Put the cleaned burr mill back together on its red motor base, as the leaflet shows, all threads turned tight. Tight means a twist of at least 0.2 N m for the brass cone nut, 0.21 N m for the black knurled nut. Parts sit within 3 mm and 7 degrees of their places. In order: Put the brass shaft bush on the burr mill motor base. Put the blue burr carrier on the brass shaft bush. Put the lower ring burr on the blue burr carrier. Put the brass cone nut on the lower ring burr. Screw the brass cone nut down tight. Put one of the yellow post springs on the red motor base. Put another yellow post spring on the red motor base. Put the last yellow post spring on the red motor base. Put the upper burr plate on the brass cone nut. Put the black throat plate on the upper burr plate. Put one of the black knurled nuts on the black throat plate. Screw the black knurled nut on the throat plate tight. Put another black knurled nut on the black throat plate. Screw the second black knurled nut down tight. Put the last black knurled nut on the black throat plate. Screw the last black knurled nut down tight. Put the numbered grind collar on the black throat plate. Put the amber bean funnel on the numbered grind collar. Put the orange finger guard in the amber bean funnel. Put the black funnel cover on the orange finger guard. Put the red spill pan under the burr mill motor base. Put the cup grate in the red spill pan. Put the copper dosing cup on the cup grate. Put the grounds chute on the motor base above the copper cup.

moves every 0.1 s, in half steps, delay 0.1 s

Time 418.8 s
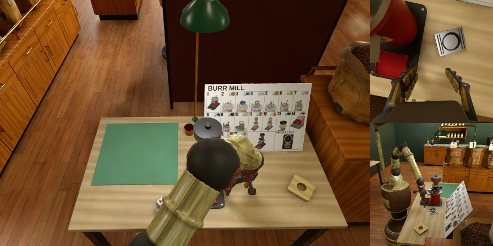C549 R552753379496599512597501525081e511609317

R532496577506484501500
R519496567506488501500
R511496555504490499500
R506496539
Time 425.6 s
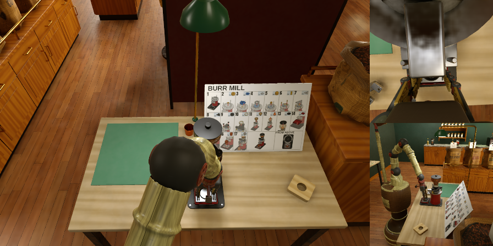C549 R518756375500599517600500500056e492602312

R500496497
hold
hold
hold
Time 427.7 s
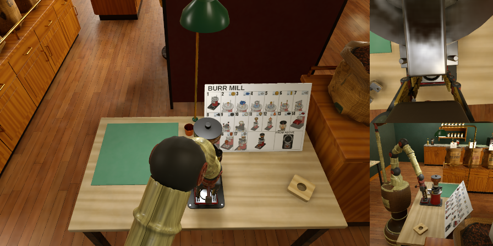C549 R518757375501599516600499500056e493602312

R502502499
hold
R500500497
R499500498
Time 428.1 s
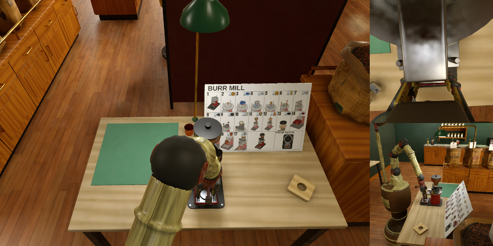C549 R518758375501599516600500500056e493602313

R499502498
hold
hold
R500498497500500500500
hold
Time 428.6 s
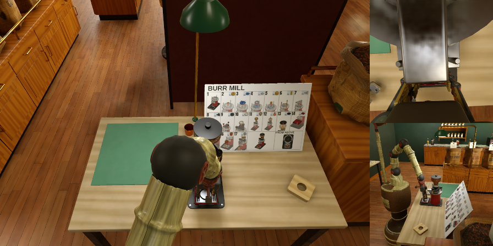C549 R518758375500599516600500500055e493602313

hold
hold
R500496497
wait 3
R502496499500500500510
hold
hold
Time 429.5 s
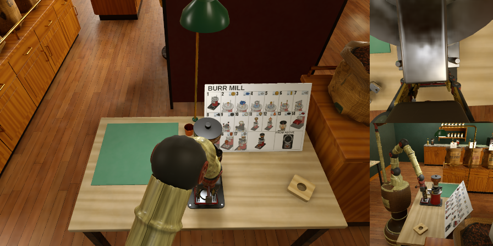C549 R518758375500599516600500500055e493602313

hold
hold
R499498498
hold
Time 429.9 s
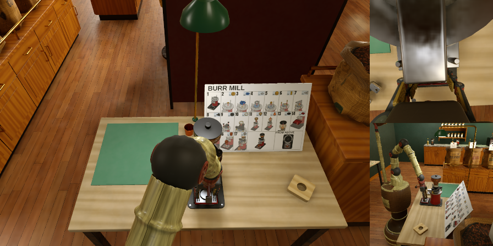C549 R518758375500599516600500500066e493602313

hold
R500494497
R501482494503500500500
R501466492
R500450484
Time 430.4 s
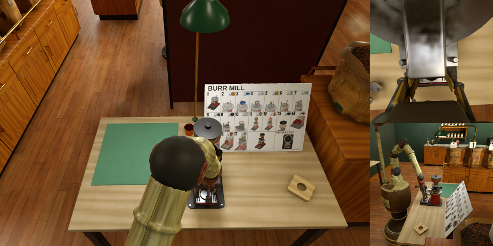C549 R518756375500599517600500500066e493602312

R501440479
R502446480
R500462484
R500478490
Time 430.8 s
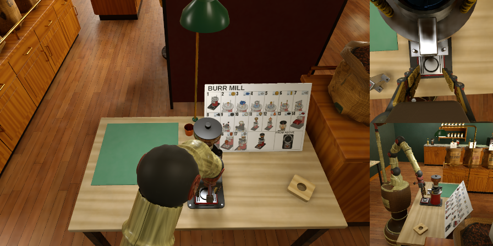C549 R518745371500598517600499500066e489596303

R502486493
R502492496
hold
hold
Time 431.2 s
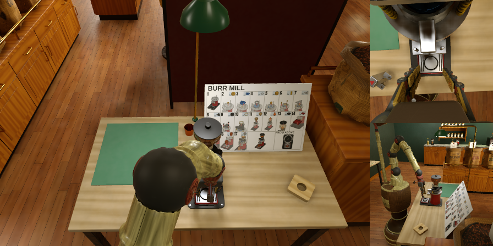C549 R518743370500599517600500500066e488594300

B503501500
B511505500
B523511500
R493496498 B533516500
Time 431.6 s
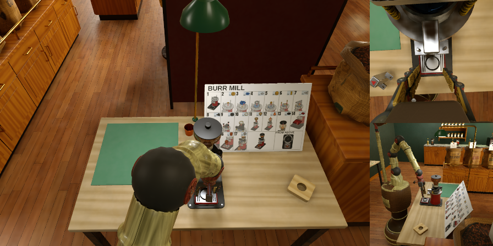C549 R516743371500599517600500500066e485594300

B540519500
B544521499
B543520499
B538518500
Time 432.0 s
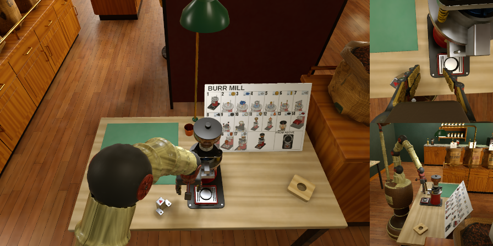C549 R498743372500599517600500500066e468594302

B529514500
B518508500
hold
hold
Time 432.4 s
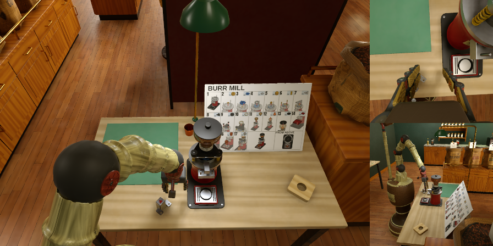C549 R484743374501599517600499500066e454594304

hold
hold
hold
hold
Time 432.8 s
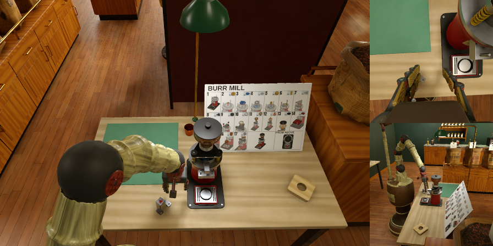C549 R485743374500599517600500500066e454594304

hold
hold
R495498512500500500510
R488498530
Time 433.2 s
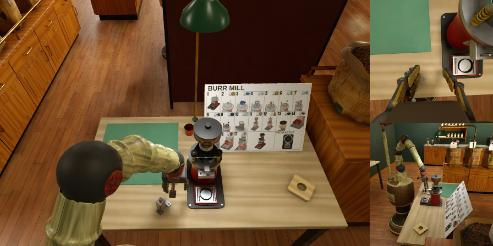C549 R485743375500599517600500500066e454594304

R479498556497500500500
R474498578496500501500
R473498594496500501500
R476500600496500501500
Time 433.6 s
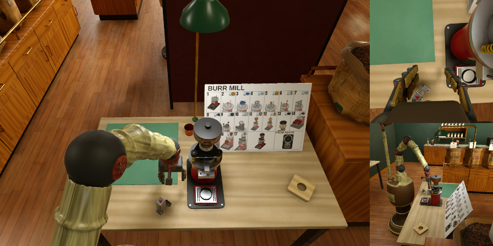C549 R481743386500599515600500500076e454596312

R482498605497500500500
R489498604497500500500
R497498603497500500500
R502498604498500501500
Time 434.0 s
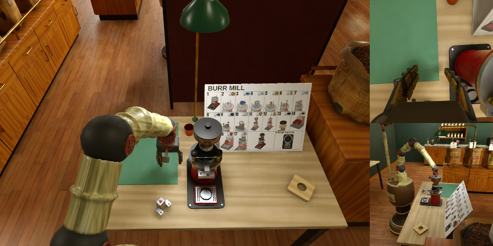C549 R477744411501600510600499499076e455603328

R511498605498500501500
R518498604497500500500
R527500602496500501500
R534498601497500500500
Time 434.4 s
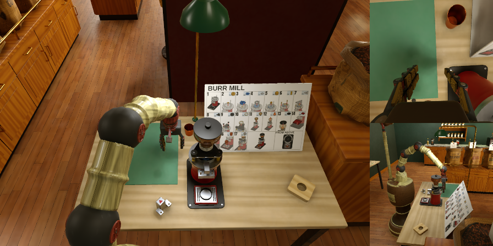C549 R479744434500600506600500500076e457613345

R541498598497500500500
R546498594
R551500588497500500500
R552498579
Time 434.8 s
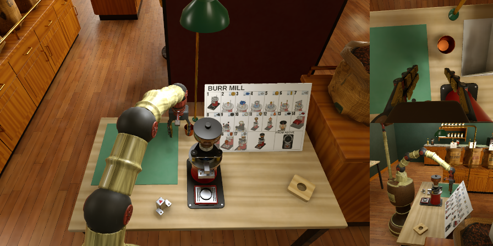C549 R488744455500600502600500500076e462628360

R546498566500500500500
R537496552500500500500
R529496536
R522498524502500499500
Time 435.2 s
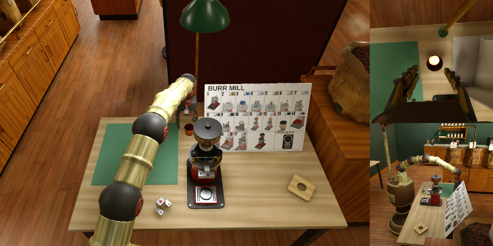C549 R498745469499600500600501500076e468646371

R513496513
R508496506
hold
hold
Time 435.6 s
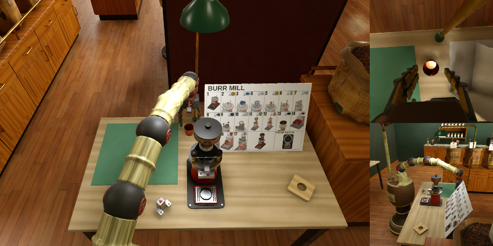C549 R500745472500600500600500500076e470652373

hold
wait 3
R499494496
hold
hold
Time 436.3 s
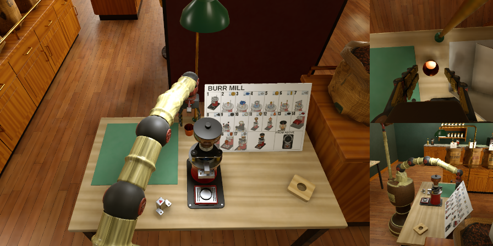C549 R500745472500600500600500500076e470652373

hold
R497510497
R497524497499500498500
R497536497
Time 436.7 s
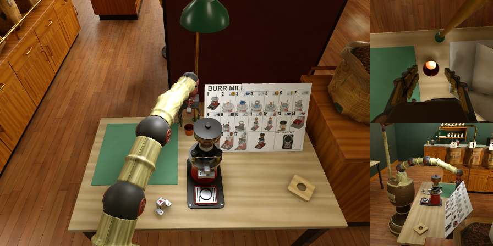C549 R500746472500600500600500500076e470652373

R500538497
R501532494
R501522494
R499512496
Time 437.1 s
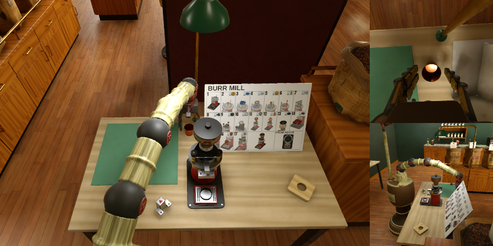C549 R500754472500600499600500500076e470656375

R499506496
R500500497
R502498496500500500468
hold
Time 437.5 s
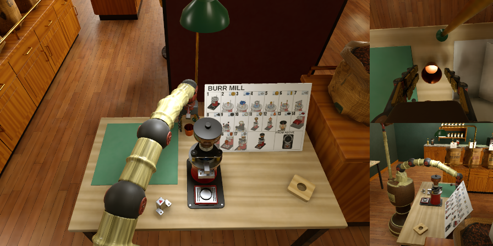C549 R500756472501600500600499500076e470657375

hold
hold
hold
hold
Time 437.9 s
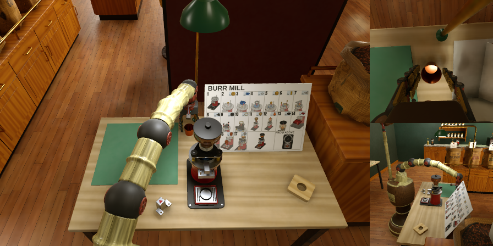C549 R500756472501600499600499500065e470658375

hold
hold
hold
hold
R498482494
